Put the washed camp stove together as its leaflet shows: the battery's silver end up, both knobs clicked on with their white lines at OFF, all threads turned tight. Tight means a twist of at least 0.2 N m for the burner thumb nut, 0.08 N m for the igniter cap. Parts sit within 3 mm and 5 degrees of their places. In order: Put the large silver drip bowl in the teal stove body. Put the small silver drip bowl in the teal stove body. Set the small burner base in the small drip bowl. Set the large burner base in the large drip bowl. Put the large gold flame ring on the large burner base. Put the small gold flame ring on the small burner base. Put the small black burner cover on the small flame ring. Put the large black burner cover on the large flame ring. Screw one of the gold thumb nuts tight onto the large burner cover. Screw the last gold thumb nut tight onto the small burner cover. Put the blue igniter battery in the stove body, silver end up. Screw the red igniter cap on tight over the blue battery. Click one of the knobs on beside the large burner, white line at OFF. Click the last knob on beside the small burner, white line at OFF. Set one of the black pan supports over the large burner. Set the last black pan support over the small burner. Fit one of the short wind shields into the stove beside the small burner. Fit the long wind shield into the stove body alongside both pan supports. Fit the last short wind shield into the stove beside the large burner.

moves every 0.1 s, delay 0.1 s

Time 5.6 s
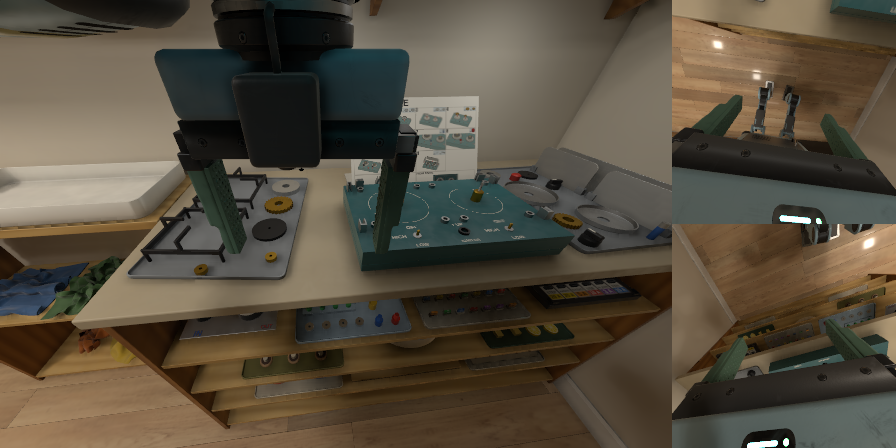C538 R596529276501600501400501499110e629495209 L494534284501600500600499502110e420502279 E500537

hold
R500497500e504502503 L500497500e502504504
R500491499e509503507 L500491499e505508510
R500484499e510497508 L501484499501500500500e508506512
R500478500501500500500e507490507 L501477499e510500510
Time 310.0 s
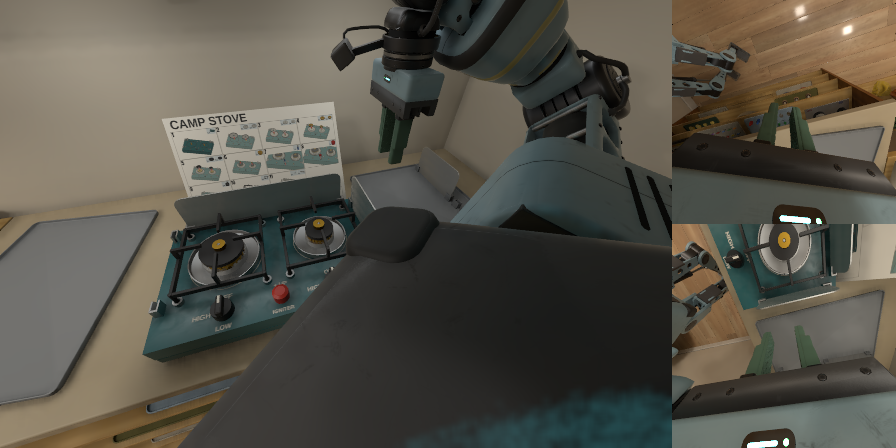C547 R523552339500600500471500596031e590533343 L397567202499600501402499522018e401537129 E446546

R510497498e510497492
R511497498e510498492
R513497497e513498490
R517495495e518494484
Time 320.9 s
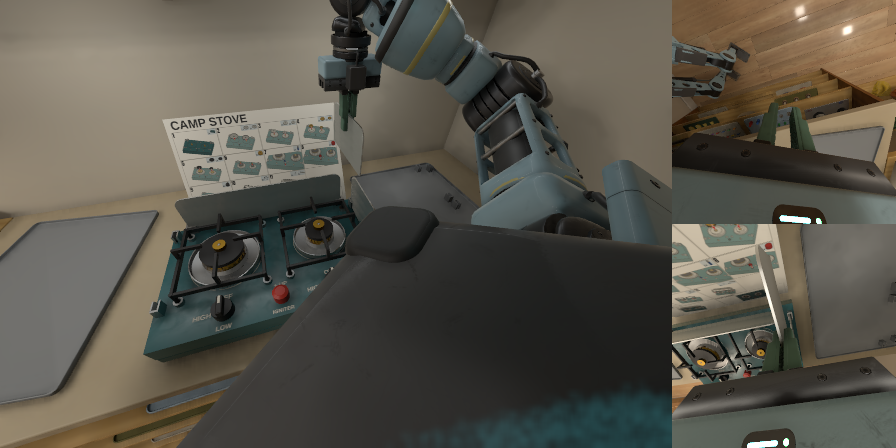C547 R502555374500600500595500531003e570534353 L397567202500600500402499522018e401537129 E446546

R453500473e464487505
R453502473e463487503
R453502472e462487501
R455502472e461488499
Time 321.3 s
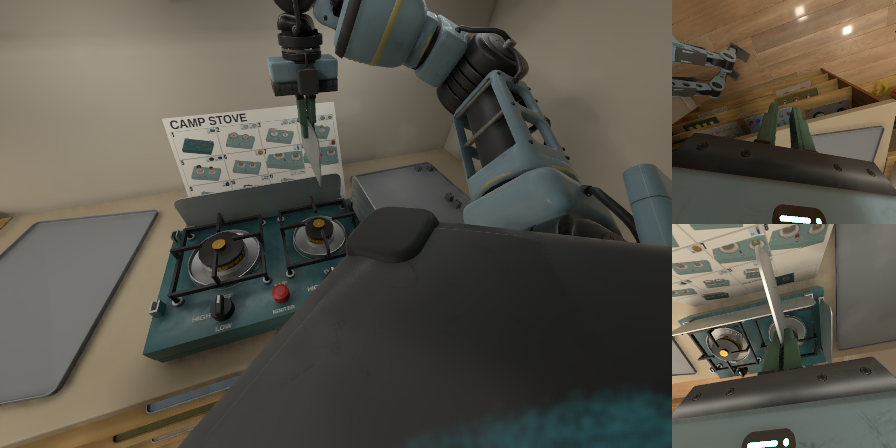C547 R482554361500600501595500531003e554526354 L397567202499600501402499522018e401537129 E446546

R455501472
R455502472
R454502471
R455502470500501500500
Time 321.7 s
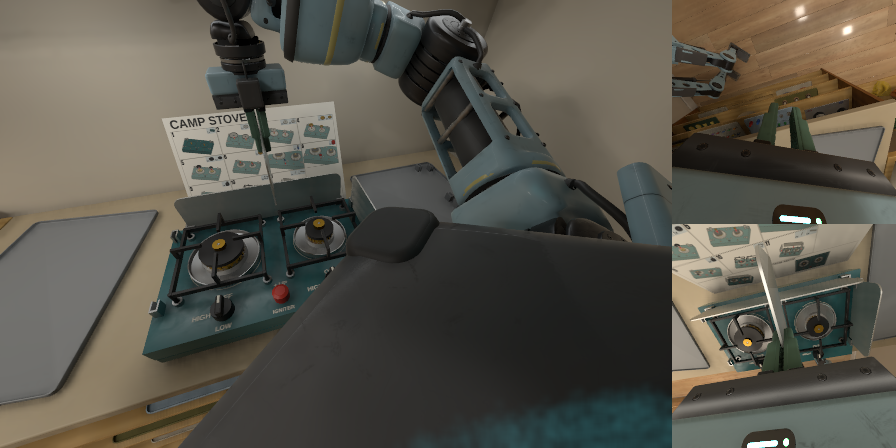C547 R462555348500600500595500531003e536521353 L397567202499600500402499522018e401537129 E446546

R456502469
R456502469
R456502470e456492480
R456501469
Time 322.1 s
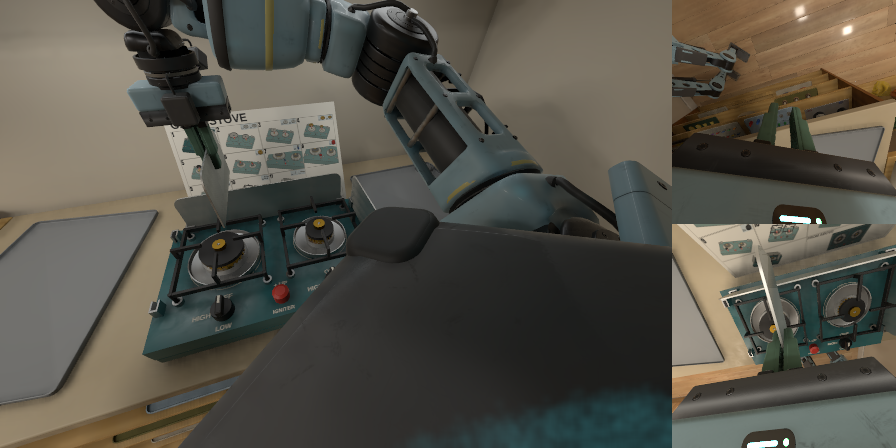C547 R442557335500600500595500530003e517519347 L397567202499600500402499522018e401537129 E446546

R456501468500500500500
R457505469
R461513472
R469522477
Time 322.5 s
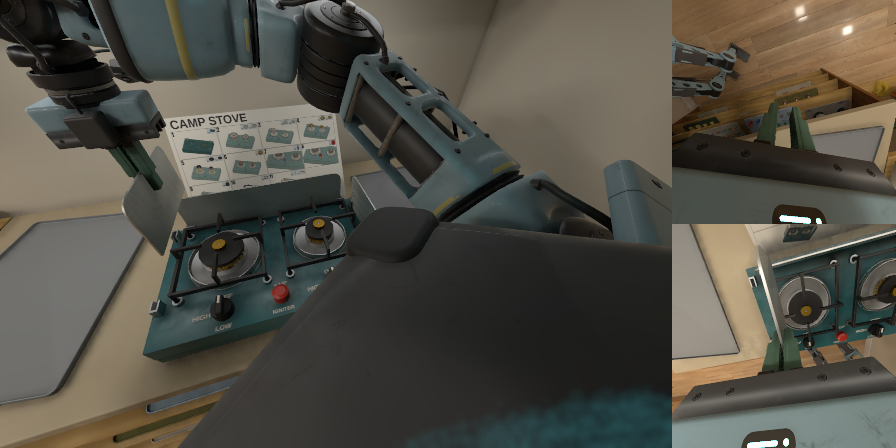C547 R423558320501600500595499530003e497518335 L397567202499600500402499522018e401537129 E446546

R481533486
R491537494
R498534499
R500524500
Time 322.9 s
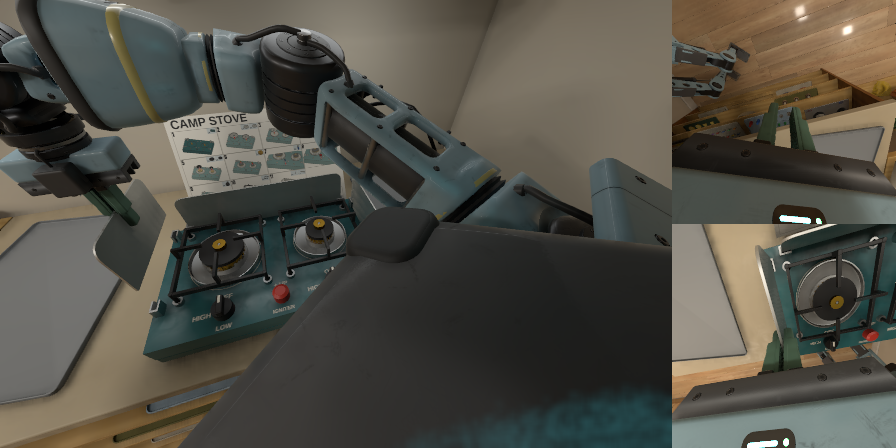C547 R413571313501600500595499530003e488524330 L397567202500600501402499522018e401537129 E446546

R500510500
hold
R501499500
hold
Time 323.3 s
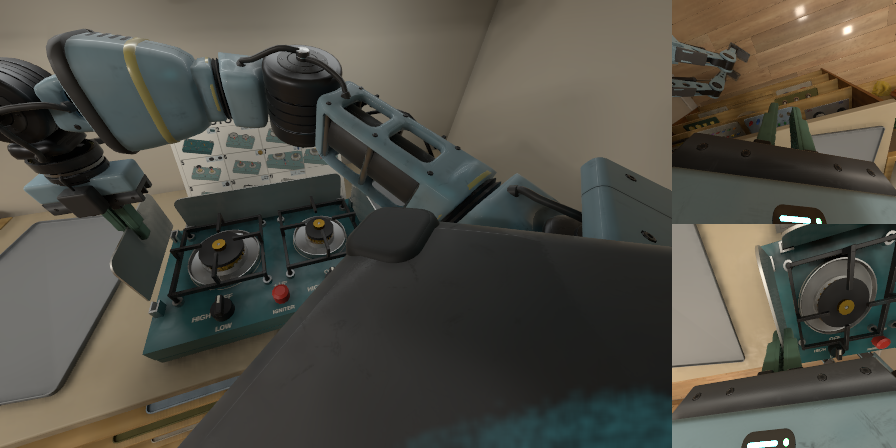C547 R413578313500600500595500530003e488527331 L397567202499600501402499522018e401537129 E446546

hold
hold
R499506497501500500500
R498512495502500501500
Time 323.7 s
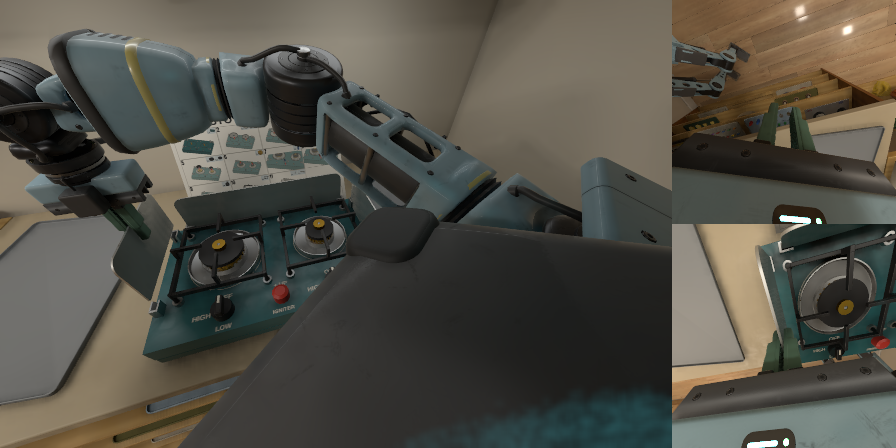C547 R413578313500600500595500530003e489527331 L397567202500600501402499522018e401537129 E446546

R498513496
R499510499
R500511500
R501512501
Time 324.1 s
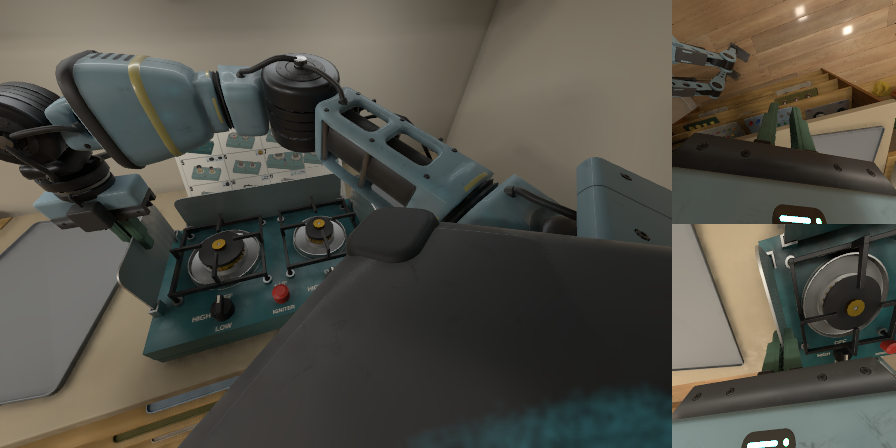C547 R413583312499600502595500530003e488529331 L397567202500600501402499522018e401537129 E446546

R500511500
R500508500
R500505500
hold
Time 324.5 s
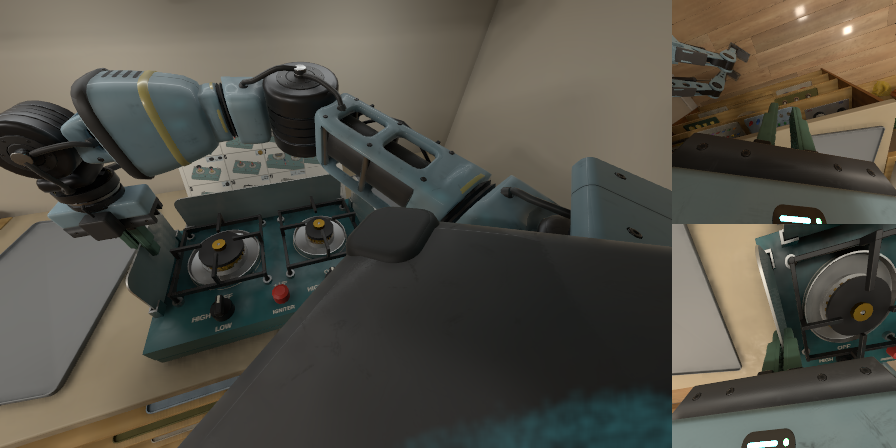C547 R413588312499600502595500530003e488532332 L397567202500600501402499522018e401537129 E446546

hold
R500501500500500499510
R500501500500500499506
hold
hold
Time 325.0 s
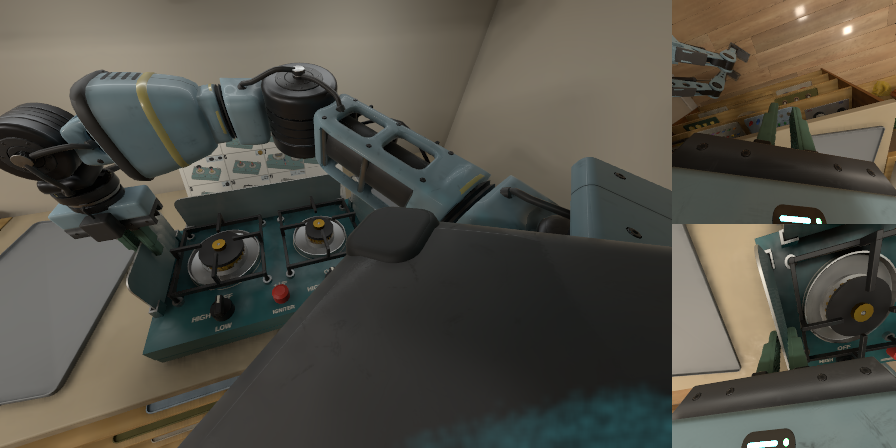C547 R413588312500600502595499530013e487532332 L397567202500600501402499522018e401537129 E446546

hold
hold
hold
hold
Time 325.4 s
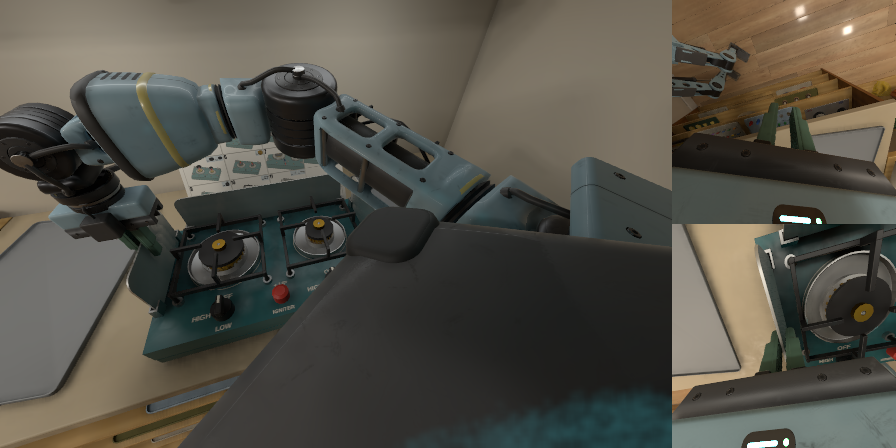C547 R413588312500600502595499530007e487532332 L397567202500600501402499522018e401537129 E446546

hold
R500499500500500500523
hold
hold
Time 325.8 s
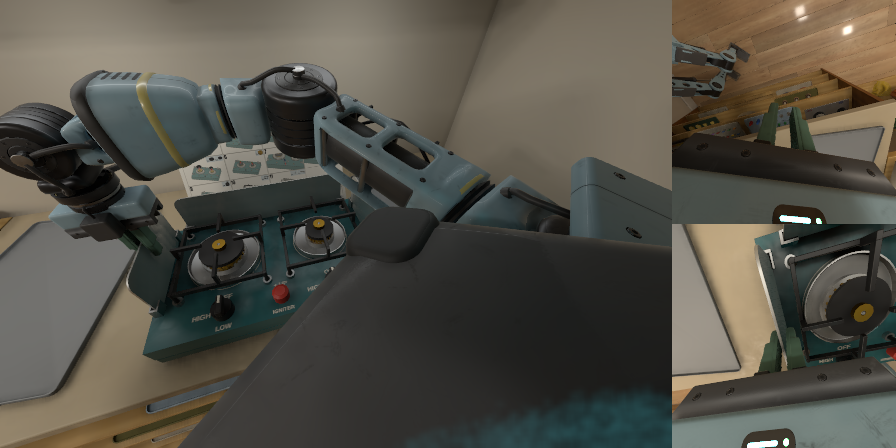C547 R413588312500600502595499530016e487532332 L397567202500600501402499522018e401537129 E446546

hold
hold
hold
R500488500
R500473500
